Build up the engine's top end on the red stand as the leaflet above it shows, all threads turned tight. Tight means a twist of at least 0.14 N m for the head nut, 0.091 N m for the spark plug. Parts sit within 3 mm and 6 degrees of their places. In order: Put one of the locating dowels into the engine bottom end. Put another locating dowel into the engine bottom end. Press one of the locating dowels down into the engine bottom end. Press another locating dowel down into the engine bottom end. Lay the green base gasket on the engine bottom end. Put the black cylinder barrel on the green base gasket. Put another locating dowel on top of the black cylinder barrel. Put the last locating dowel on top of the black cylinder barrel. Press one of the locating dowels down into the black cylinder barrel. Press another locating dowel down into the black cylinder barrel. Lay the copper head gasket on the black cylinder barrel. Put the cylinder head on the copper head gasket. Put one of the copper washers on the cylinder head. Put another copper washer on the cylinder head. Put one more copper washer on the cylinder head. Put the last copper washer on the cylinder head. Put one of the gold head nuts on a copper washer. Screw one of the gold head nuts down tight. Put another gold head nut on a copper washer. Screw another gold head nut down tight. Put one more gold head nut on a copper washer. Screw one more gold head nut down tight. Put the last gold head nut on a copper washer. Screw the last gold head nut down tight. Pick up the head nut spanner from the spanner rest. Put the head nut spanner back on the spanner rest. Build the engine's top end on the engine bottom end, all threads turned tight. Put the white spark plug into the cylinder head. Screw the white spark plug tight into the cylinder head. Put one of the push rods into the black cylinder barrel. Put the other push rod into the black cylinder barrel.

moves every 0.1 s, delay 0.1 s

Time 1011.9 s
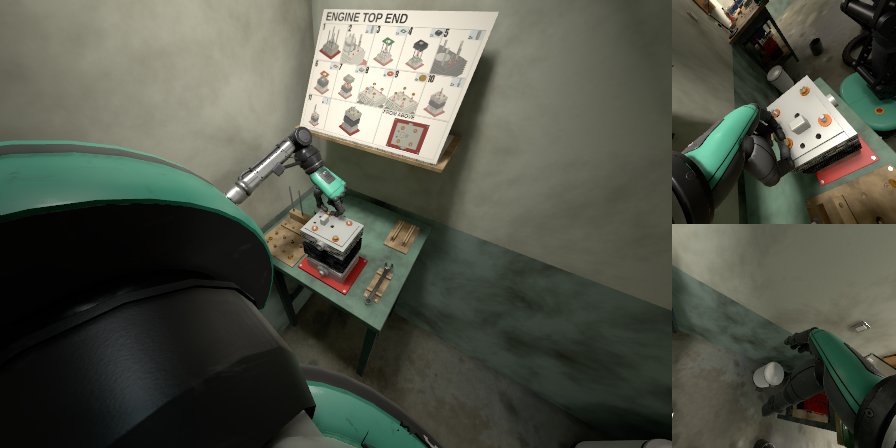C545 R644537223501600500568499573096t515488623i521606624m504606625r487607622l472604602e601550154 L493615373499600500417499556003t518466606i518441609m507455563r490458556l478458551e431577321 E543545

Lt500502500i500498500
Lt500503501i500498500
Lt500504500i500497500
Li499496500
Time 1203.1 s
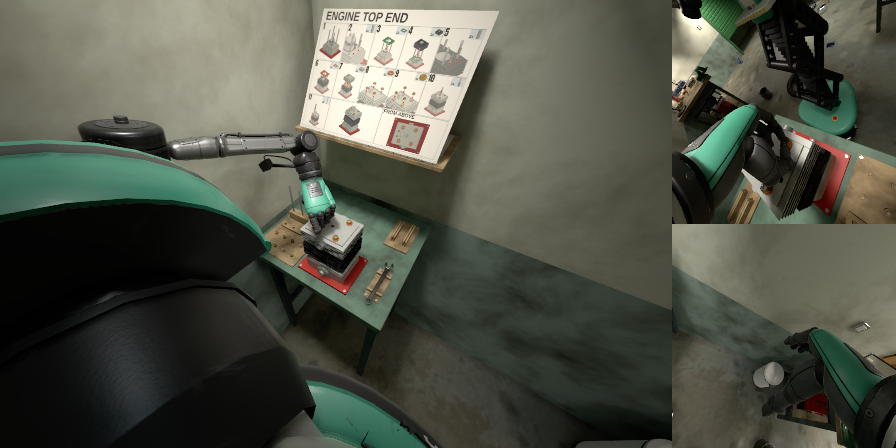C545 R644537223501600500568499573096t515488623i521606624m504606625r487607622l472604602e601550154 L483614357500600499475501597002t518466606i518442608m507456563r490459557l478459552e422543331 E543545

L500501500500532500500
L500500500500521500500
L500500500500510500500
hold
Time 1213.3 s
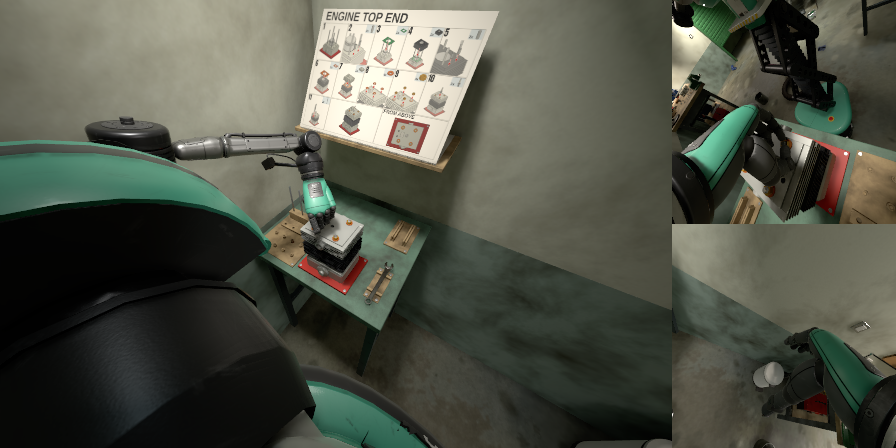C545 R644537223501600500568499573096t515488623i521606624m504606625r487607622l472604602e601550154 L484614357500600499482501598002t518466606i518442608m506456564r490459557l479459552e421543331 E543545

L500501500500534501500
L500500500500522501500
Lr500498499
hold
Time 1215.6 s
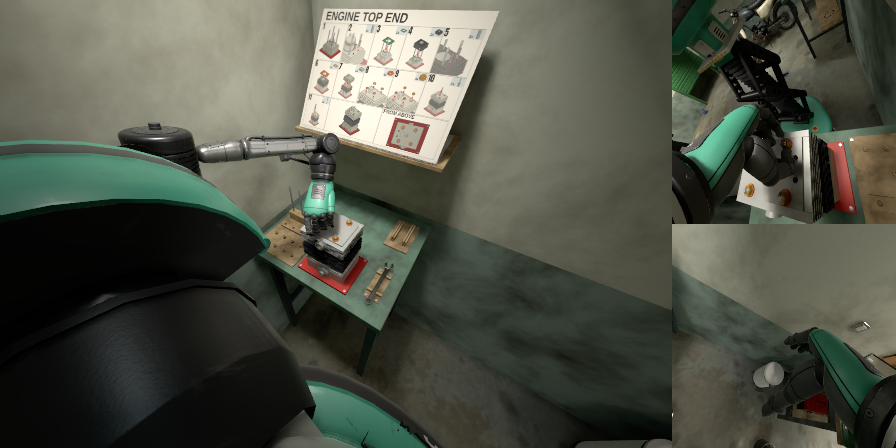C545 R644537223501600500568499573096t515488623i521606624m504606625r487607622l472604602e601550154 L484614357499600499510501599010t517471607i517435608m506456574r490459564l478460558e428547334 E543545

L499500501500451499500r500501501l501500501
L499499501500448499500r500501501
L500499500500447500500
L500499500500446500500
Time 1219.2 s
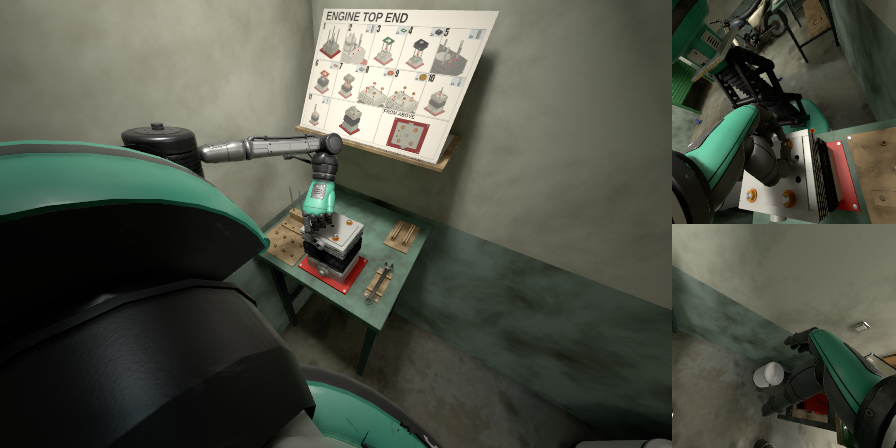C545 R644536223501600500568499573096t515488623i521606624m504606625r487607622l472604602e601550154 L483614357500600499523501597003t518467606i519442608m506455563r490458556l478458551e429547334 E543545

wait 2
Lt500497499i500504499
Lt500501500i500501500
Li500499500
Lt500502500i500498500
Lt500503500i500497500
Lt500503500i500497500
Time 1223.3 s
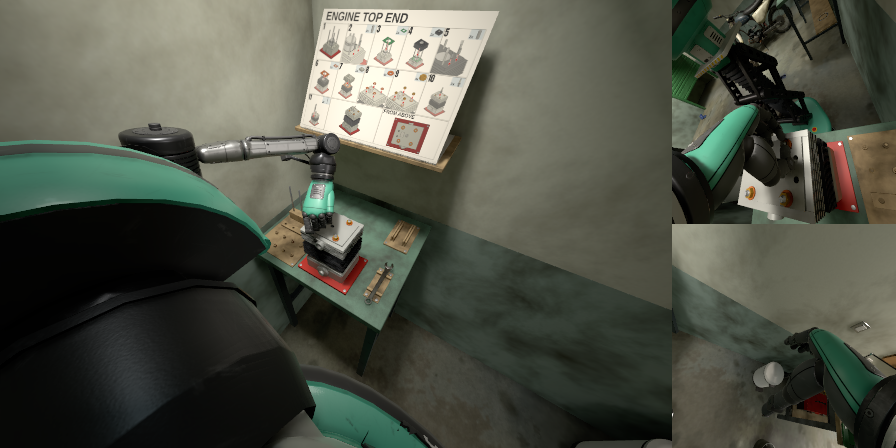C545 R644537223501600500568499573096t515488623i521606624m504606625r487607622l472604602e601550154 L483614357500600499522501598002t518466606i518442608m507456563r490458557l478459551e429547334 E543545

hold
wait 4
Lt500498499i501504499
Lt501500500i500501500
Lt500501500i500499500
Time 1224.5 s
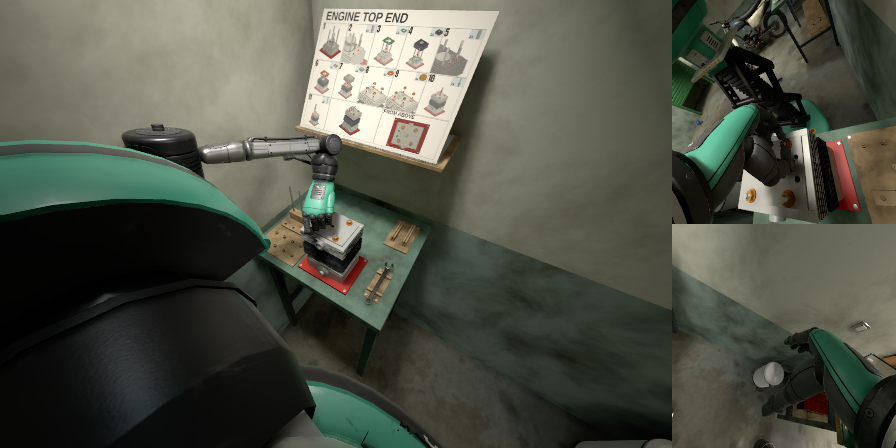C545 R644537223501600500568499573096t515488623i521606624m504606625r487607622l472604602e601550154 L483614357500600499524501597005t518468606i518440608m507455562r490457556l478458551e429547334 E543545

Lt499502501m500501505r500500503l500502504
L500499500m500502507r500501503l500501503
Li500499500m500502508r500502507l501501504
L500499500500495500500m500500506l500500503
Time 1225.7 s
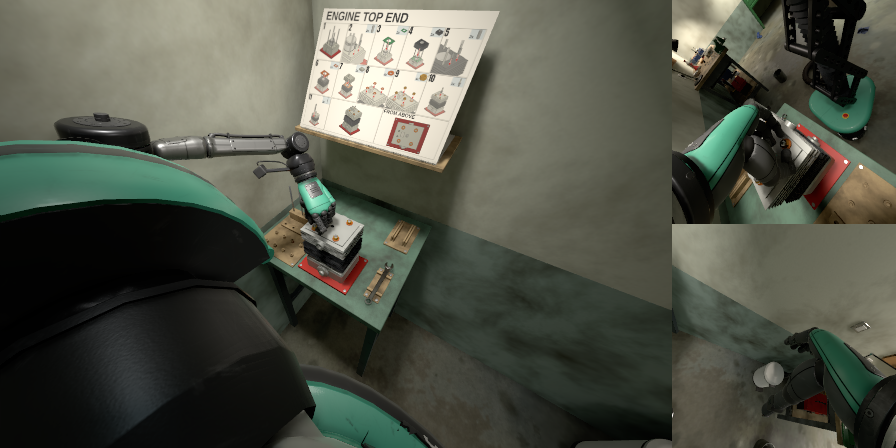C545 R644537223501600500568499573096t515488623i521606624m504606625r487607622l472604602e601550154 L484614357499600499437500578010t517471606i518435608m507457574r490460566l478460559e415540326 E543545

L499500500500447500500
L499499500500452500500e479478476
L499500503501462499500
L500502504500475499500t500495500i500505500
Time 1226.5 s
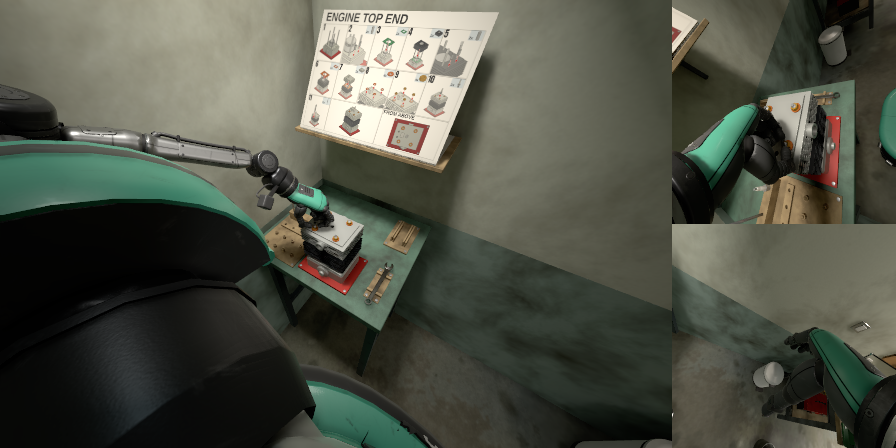C545 R644537223501600500568499573096t515488623i521606624m504606625r487607622l472604602e601550154 L484614358500600500400500495004t517468607i518440608m507457574r490460566l478461559e402526313 E543545

Lt500498498i500503498m500500499r500500499l501500500
Lt500495498i500504498m500500497r500500497l501500498
Li501504498
Lt501495498i501505498m500500497r500500497l500500497
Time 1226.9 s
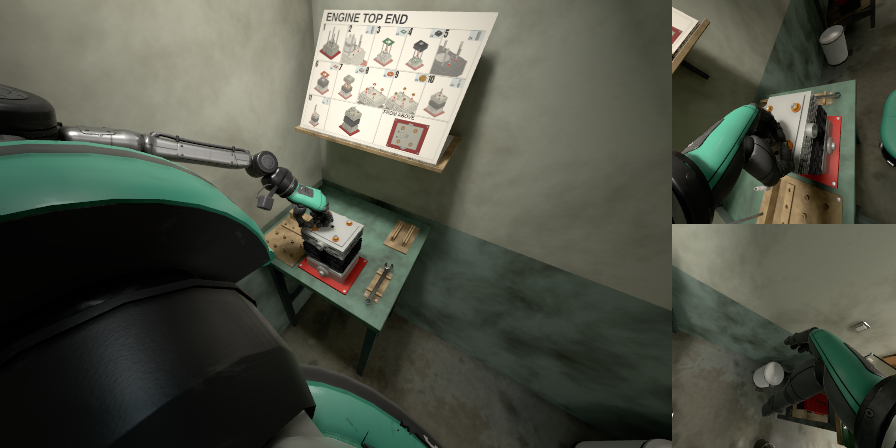C545 R644537223501600500568499573096t515488623i521606624m504606625r487607622l472604602e601550154 L484614358500600500400500494003t517467606i518442607m507456572r490460564l479460558e402526313 E543545

Lt501494498i501506498m500500497r500500497
L500502500500506501500i501507497m500500497r500500497l501499498
L500502499500516501500m500500497r500500497l501499498
L500503500500530501500
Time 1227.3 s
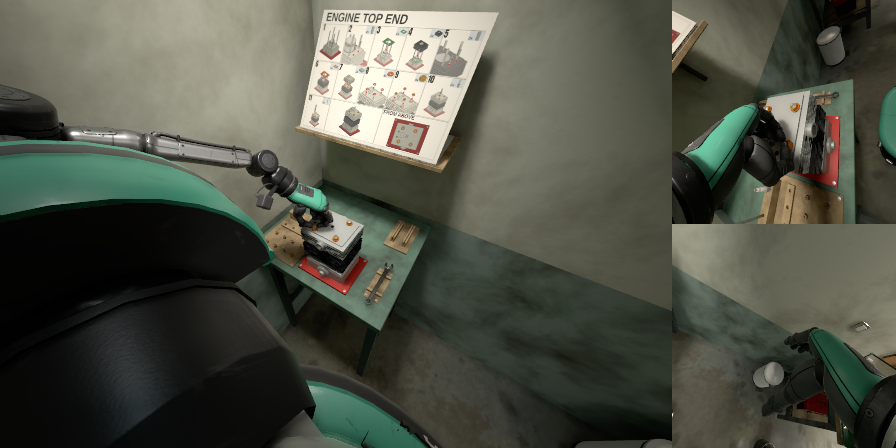C545 R644537223501600500568499573096t515488623i521606624m504606625r487607622l472604602e601550154 L484614358500600500400500499002t517467606i518442608m507456569r490460561l479460555e402527313 E543545

L500503500500543501500m500500497r500499497l500500498
L500502499500551500500
L500502499499554500500i501506497m500500497r500499498l500500498
L499502499499554500500
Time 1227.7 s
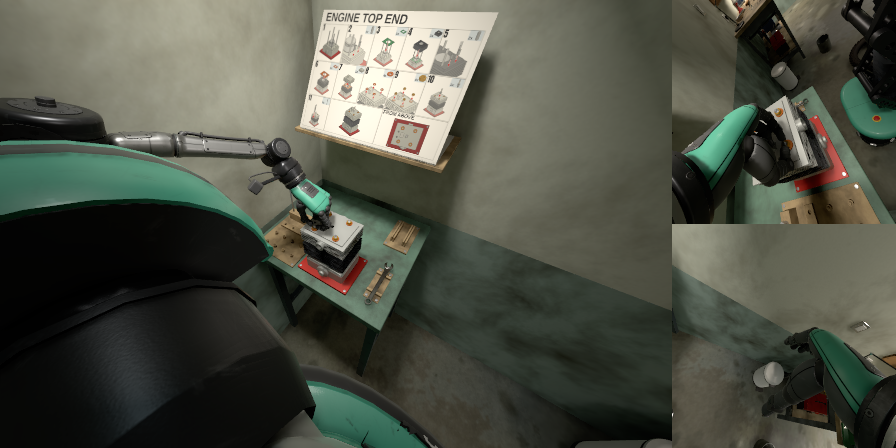C545 R644537223501600500568499573096t515488623i521606624m504606625r487607622l472604602e601550154 L484614357500600500416500555002t517467606i518443608m507456566r490459558l479460553e408534320 E543545

L499502499500554500500
L499502500500554500500m500499498r499499499l500499499
L499502500500555501500
L499502500500549501500
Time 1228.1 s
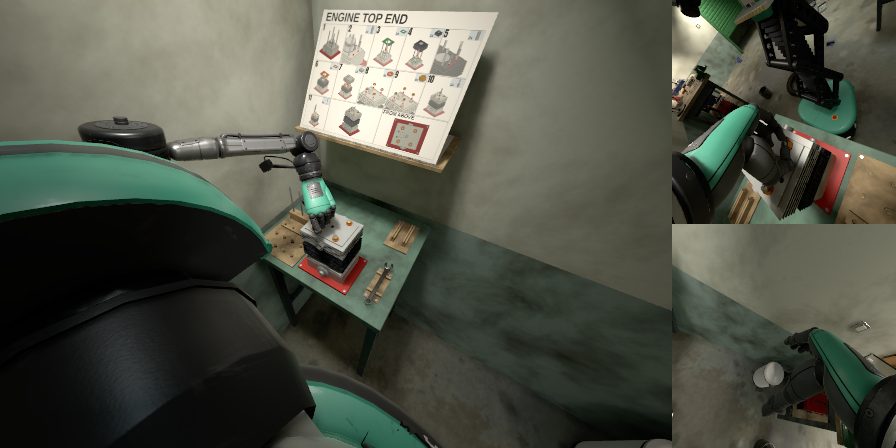C545 R644537223501600500568499573096t515488623i521606624m504606625r487607622l472604602e601550154 L484614357500600500476500597002t517466606i518442607m507456563r490458556l478459551e420543330 E543545

L499502500499539500500
L499501501499525500500
L499501501500512500500
L500501501500504500500
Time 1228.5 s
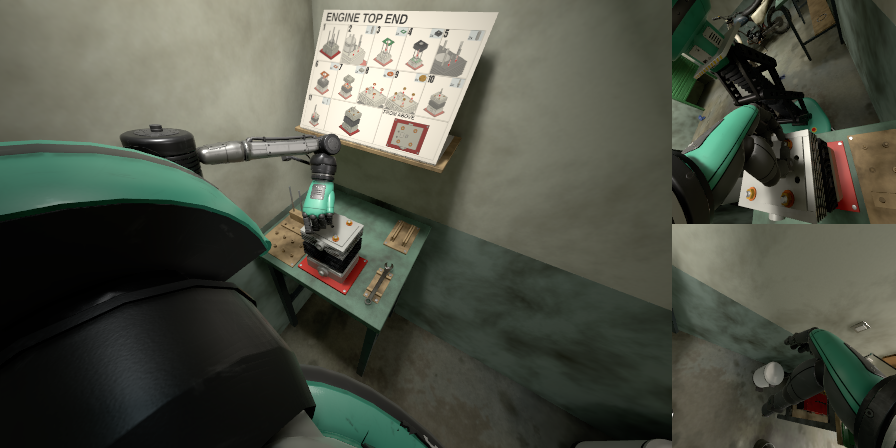C545 R644537223501600500568499573096t515488623i521606624m504606625r487607622l472604602e601550154 L483614357500600499522501598002t517466606i518442607m507455562r490458556l478458551e428548334 E543545

hold
hold
hold
hold
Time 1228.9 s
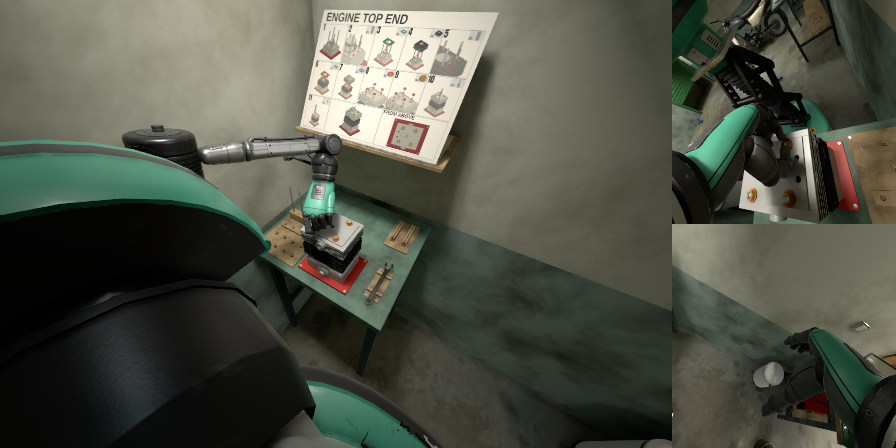C545 R644537223501600500568499573096t515488623i521606624m504606625r487607622l472604602e601550154 L484614357500600499523501597002t517466606i518442607m507455562r489458556l478458551e429548334 E543545

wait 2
Lt501497499i501503499
Lt500499500i500501500
Lt500501500i500499500
Lt500502500i500498500
L500501501500501500500t500503500i500497500
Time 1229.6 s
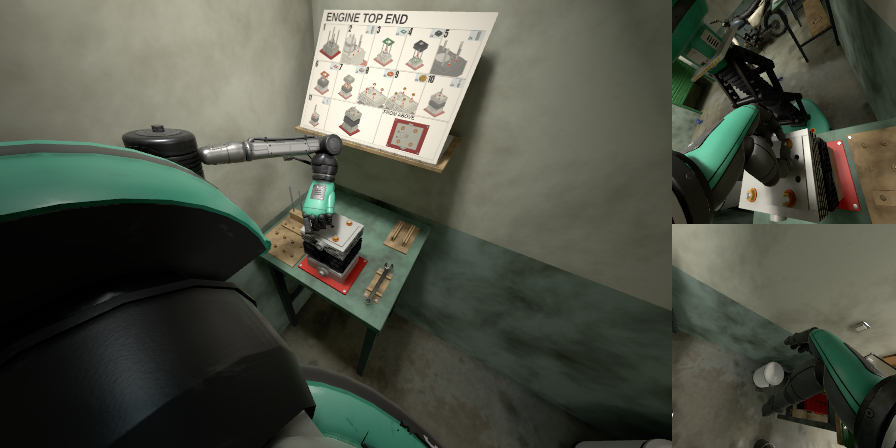C545 R644537223501600500568499573096t515488623i521606624m504606625r487607622l472604602e601550154 L484614357500600499523501597003t517467606i518442607m507455562r489458556l478458551e429548334 E543545

Lt500504500i499497500
Li499496500
Lm500500502r500501501l500501501
Li500498500m500501506r501503503l501502503
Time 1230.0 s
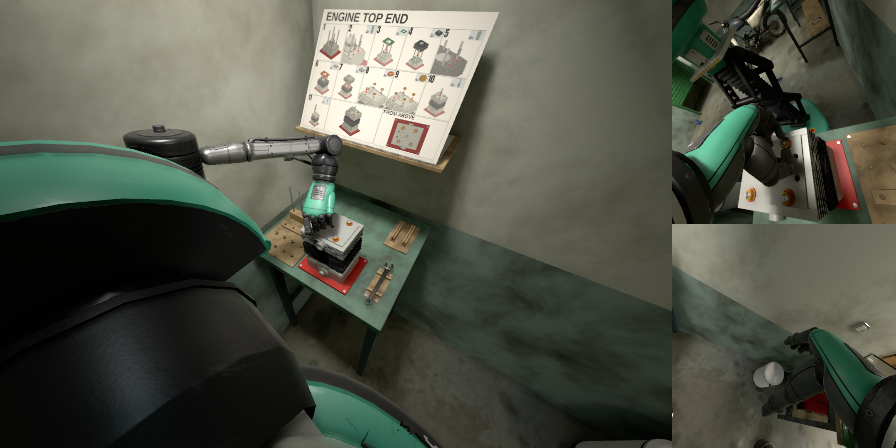C545 R644537223501600500568499573096t515488623i521606624m504606625r487607622l472604602e601550154 L484615357500600499524501597009t517471606i518437607m507455562r489458556l478458551e429548334 E543545

Lm500502507r500501506l500502505
L500500500500495500500m500501507r500501505
L500500500500485500500m499500506
L499500500500471500500r500500502l501500502
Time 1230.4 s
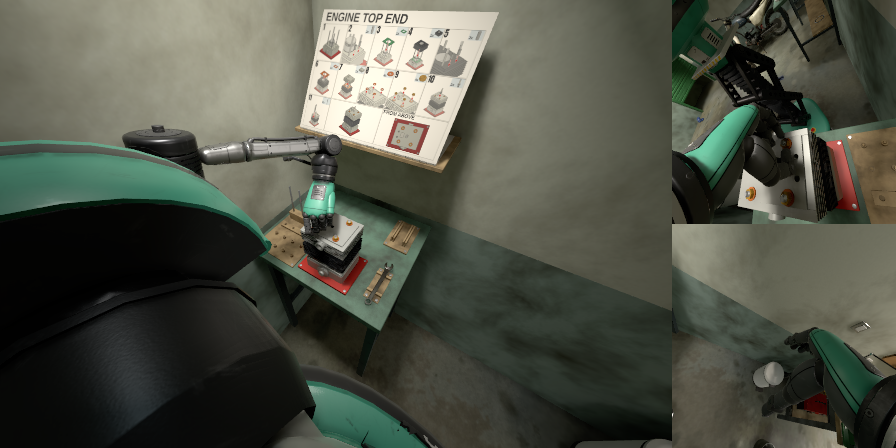C545 R644537223501600500568499573096t515488623i521606624m504606625r487607622l472604602e601550154 L484615357500600499519501598009t517471606i518436607m507457571r490460562l478461556e429548334 E543545

L499500500500458500500r500500502
L499499500500450500500r500500502l501500502
L499499501500447499500r500500502l500500502
L499499500500447499500r500500502
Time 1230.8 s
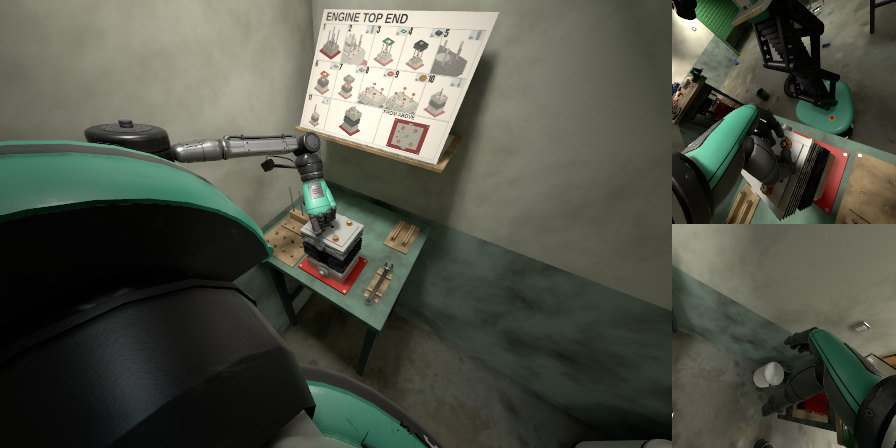C545 R644537223501600500568499573096t515488623i521606624m504606625r487607622l472604602e601550154 L484615357499600500461500592009t517471606i518436607m506457574r490460564l479461558e421544330 E543545

L500499500500447499500l500500501
L500500500500447499500
L499500500500447499500e474475474
L499500500500452499500
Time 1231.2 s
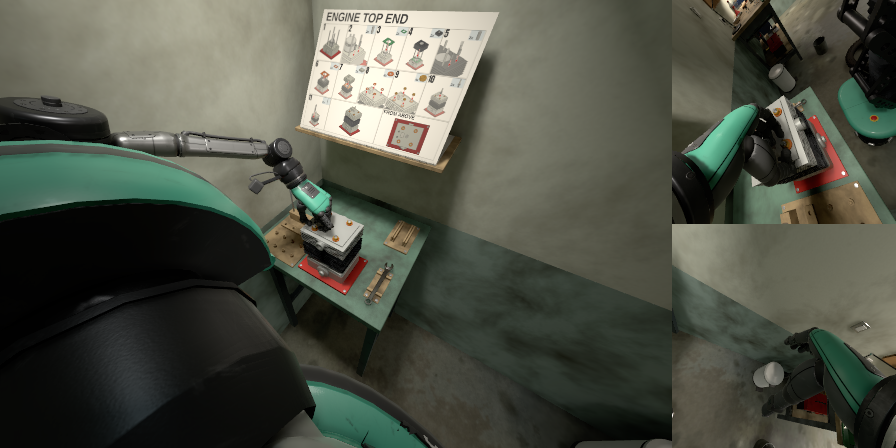C545 R644537223501600500568499573096t515488623i521606624m504606625r487607622l472604602e601550154 L484615357499600500409499541009t517471606i518436607m506457574r490460566l479461559e409534321 E543545

L499500502500462499500m501500501
L499502502499476500500t500495500i500505500
L499502502500489500500m500500501
Li500505500
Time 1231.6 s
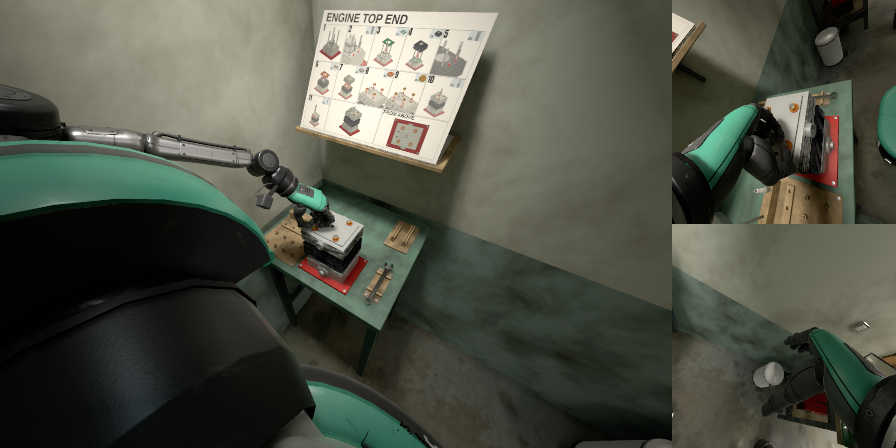C545 R644537223501600500568499573096t515488623i521606624m504606625r487607622l472604602e601550154 L484614358500600500400500496006t517468606i518438608m506457574r490460566l479461559e403527314 E543545

Lt500501500i500505500
Lt500501499i500501499
Lt501497498i501504498m500500498r500500498l500500499
Lt501494497i501506497m500500497r500500497l501500497
Lm500500497r500500497
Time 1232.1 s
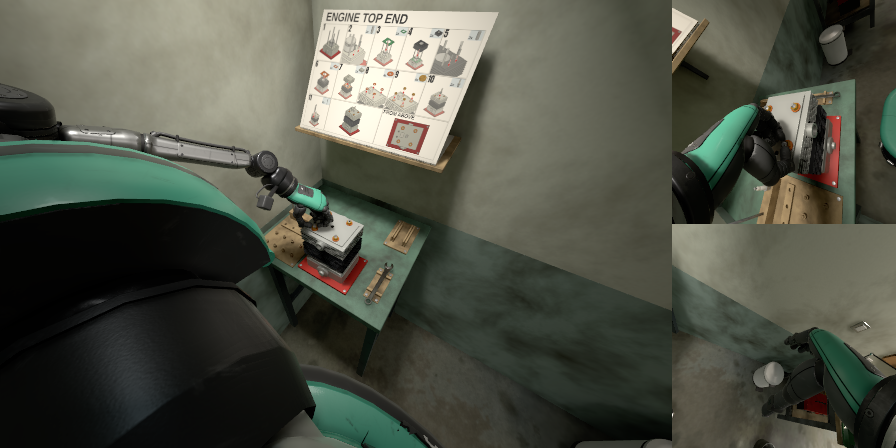C545 R644537223501600500568499573096t515488623i521606624m504606625r487607622l472604602e601550154 L484614358500600500400500495003t518467606i519442607m506457573r490460565l478461559e402526313 E543545

Lt500494498m500500497r500500497l501499497
Lm500500497r500500497
L500503500499506501500m500500497r500500497l500500498
L500503500500516501500m500500497r500500497l500500498
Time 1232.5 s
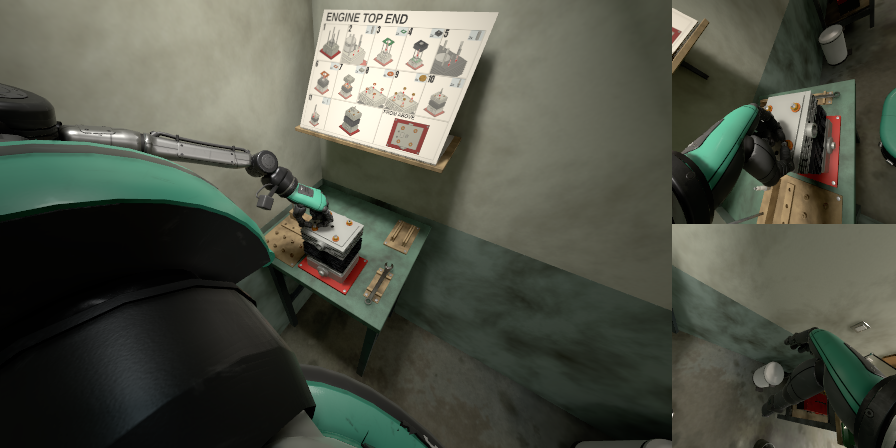C545 R644537223501600500568499573096t515488623i521606624m504606625r487607622l472604602e601550154 L484614358500600500400500495002t517467606i518442607m506456569r490460561l479460555e402526313 E543545

L500503500500529500500
L500503500500542500500m500500497r500499497l500499498
L500503500500551500500
L500503500500554500500m500500497l500499498
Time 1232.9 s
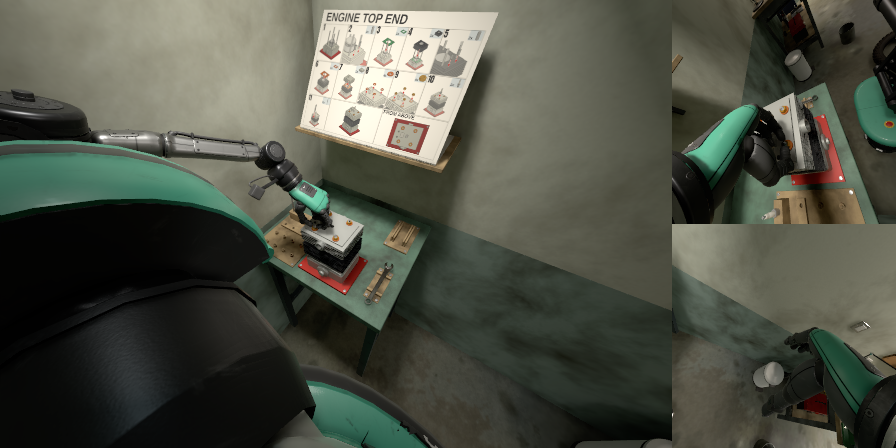C545 R644537223501600500568499573096t515488623i521606624m504606625r487607622l472604602e601550154 L484614358500600500408500539002t517467606i518442607m506456566r490460558l479460553e406531318 E543545

L500503500500554500500
L500503500500554501500m500499498r500499499l500499499
L500503500500554501500
L500503500500554501500
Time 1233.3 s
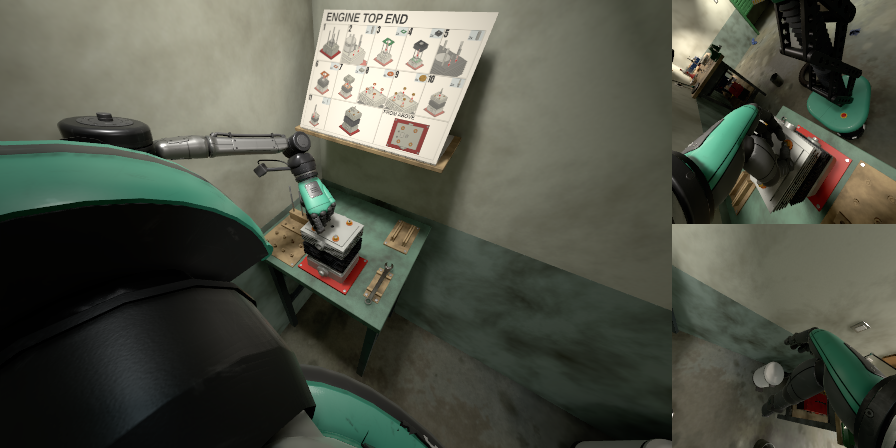C545 R644537223501600500568499573096t515488623i521606624m504606625r487607622l472604602e601550154 L484614357500600500458500591003t517467606i518442607m506456563r490459556l478458551e417541328 E543545

L500502500499549500500r499498499
L500502500499539501500
L500502501500525501500
L500502501500512500500
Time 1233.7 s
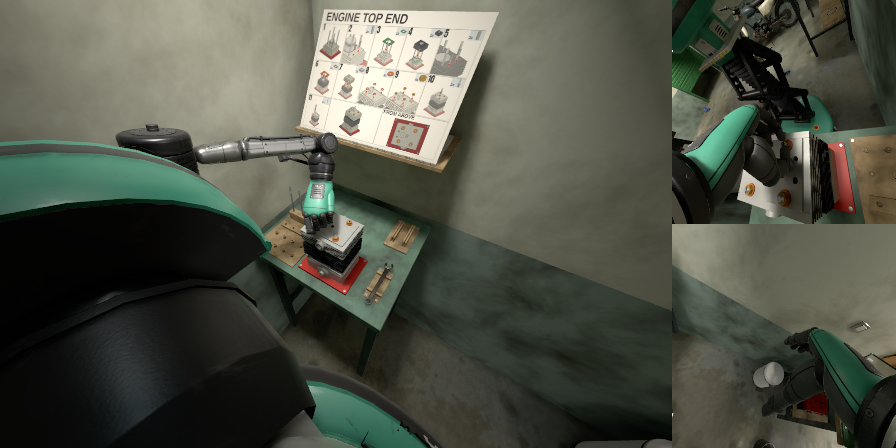C545 R644537223501600500568499573096t515488623i521606624m504606625r487607622l472604602e601550154 L484614357500600499518501598003t517467606i518442607m506455563r490457556l478458551e428547333 E543545

hold
hold
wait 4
L500502501500501500500t501497498i501503499
Lt501500500i500501500
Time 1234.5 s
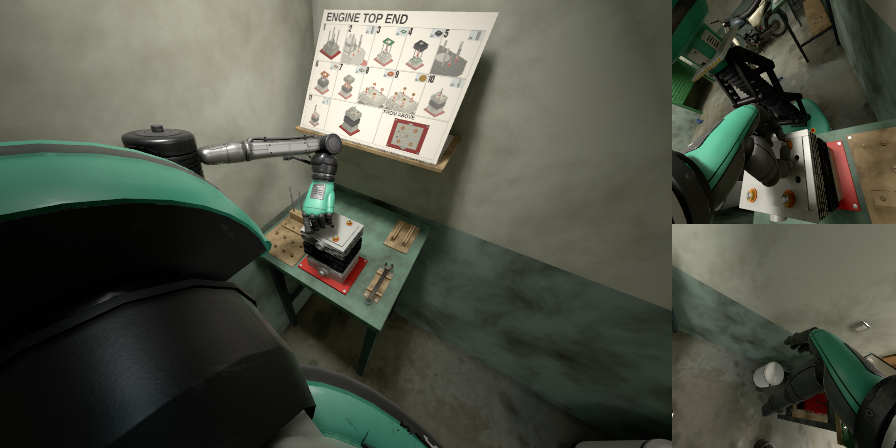C545 R644537223501600500568499573096t515488623i521606624m504606625r487607622l472604602e601550154 L483614357500600499523501597003t517467606i518442607m506455563r489457556l478458551e429548334 E543545

Lt500501500i500499500
Lt500502500i500498499
Lt500503500i500497500
Lt500504500i500497500
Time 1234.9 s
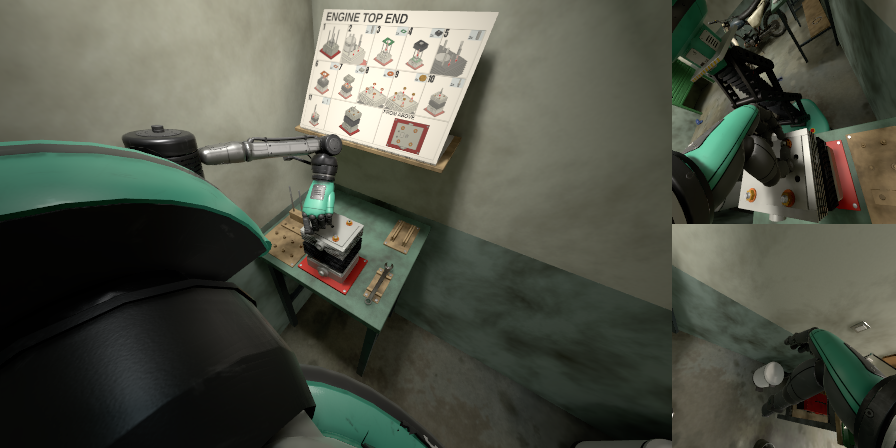C545 R644537223501600500568499573096t515488623i521606624m504606625r487607622l472604602e601550154 L483614357500600499524501597005t517468606i518440607m506455563r489457556l478458551e429548334 E543545

Li499496500m500501503r500502502l500501502
Lt500501500i499497500m500501507r500501504l500501503
L500500500500495500500m500502507r501503504l501502506
L500500500500487500500i500499501m500500506r500501506l501501504
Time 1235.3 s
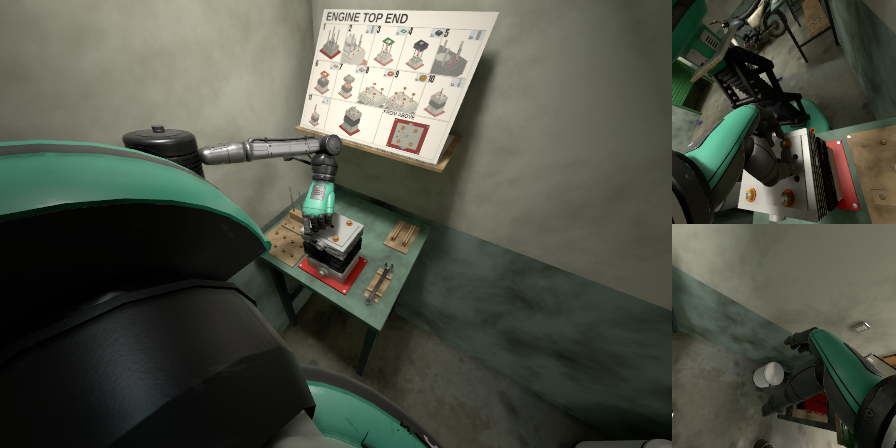C545 R644537223501600500568499573096t515488623i521606624m504606625r487607622l472604602e601550154 L483615357500600499523501597010t517471606i518436607m506457568r490458559l478459553e429548334 E543545

L500500500500475500500m500499504r500500504l500500503
L500500500500463500500m500499503r500500504l500500502
L500499501500455500500m500500502
L499499501500453500500r500500502
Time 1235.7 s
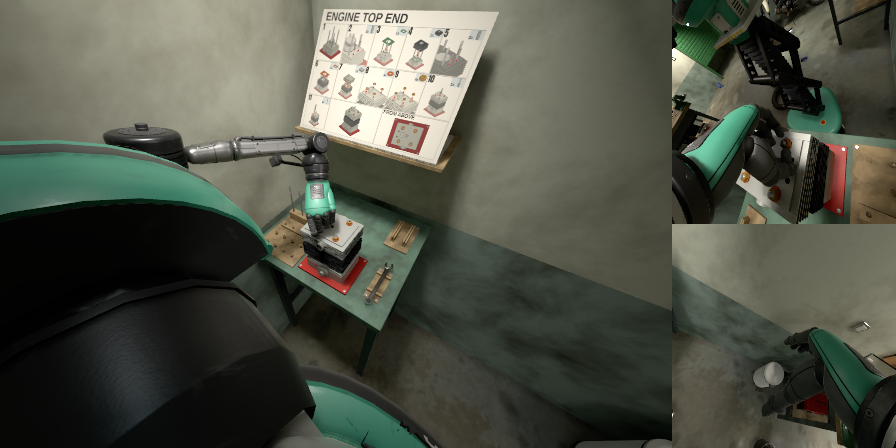C545 R644537223501600500568499573096t515488623i521606624m504606625r487607622l472604602e601550154 L484615357500600500483500599010t517471606i518435608m506456573r490460564l478460558e425546332 E543545

L499499500500453499500l501500501
L500499500500453499500r500500501
L500499500500457499500
L500499500500466499500l500501501
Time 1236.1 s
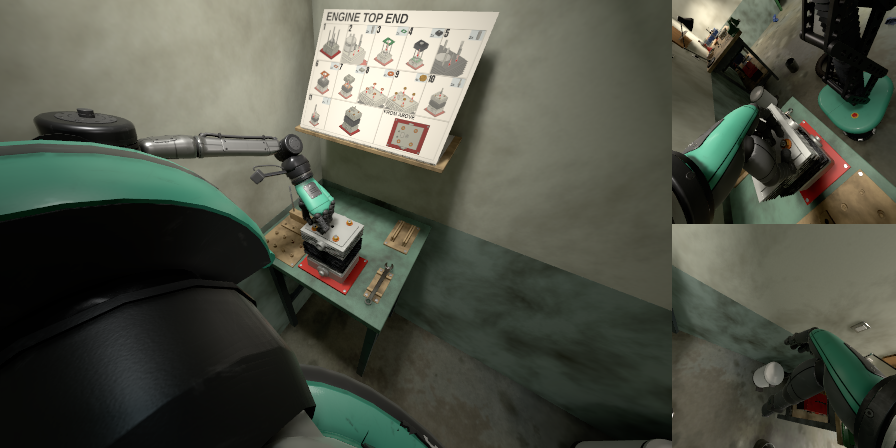C545 R644537223501600500568499573096t515488623i521606624m504606625r487607622l472604602e601550154 L484615357499600499426500568010t517471606i518435608m506457574r490460566l479460559e413539325 E543545

L499500500500478499500t500495500i500505500
L500500500
Li500505500
L500499500500500500500i501505500
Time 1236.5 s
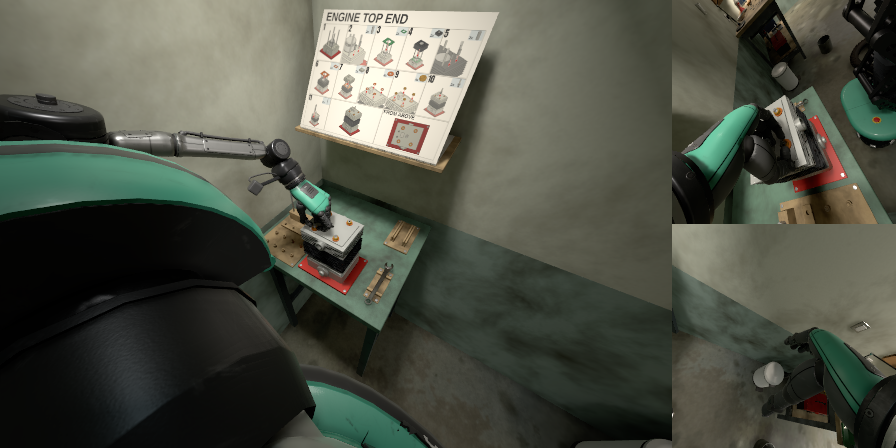C545 R644537223501600500568499573096t515488623i521606624m504606625r487607622l472604602e601550154 L484615357500600499411500546004t517467606i518439608m506457574r490460566l478461560e408533321 E543545

L500500500t500503500i501505500
L500500500t500504500
Lt500500499i500502498
Lt501496498i501504497m500500498r500500497l501499498
